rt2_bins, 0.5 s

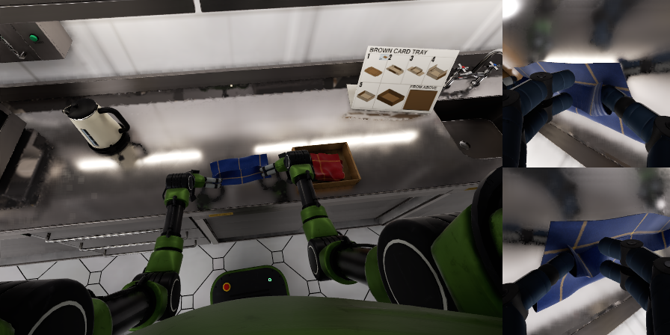R 562 -144 30, 22 63 -74, -46 74 50, 22, tips 0 -20 145, 12 19 147, -12 19 147. L 543 80 30, 21 -68 -71, 57 67 -48, 22, tips 0 20 145, 12 -19 147, -12 -19 147. Base. Camera 98 -10 928, 48 -7 -88, -15 -99 0

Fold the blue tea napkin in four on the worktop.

0 130 127 127 128 128 128 238 128 134 128 128 122 129 128 122 129 130 129 127 128 128 128 235 128 124 128 128 133 128 128 135 129 128 128 128
